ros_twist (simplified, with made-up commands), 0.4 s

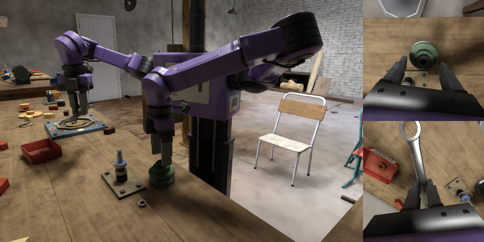R 441 -234 181, 0 0 -100, -57 82 0, 19. L 404 81 82, 1 0 -100, 52 85 0, 72. Base. Camera 874 454 379, -80 -51 -30, -54 84 -1

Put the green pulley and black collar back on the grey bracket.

right_twist: {linear: {x: 0.000, y: 0.000, z: 0.000}, angular: {x: 0.00, y: 0.00, z: 0.00}}
right_gripper: {position: 0.001}
left_twist: {linear: {x: 0.000, y: 0.002, z: -0.059}, angular: {x: 0.00, y: 0.00, z: 0.00}}
left_gripper: {position: 0.072}
cmd_vel: {linear: {x: 0.000, y: 0.000}, angular: {z: 0.000}}
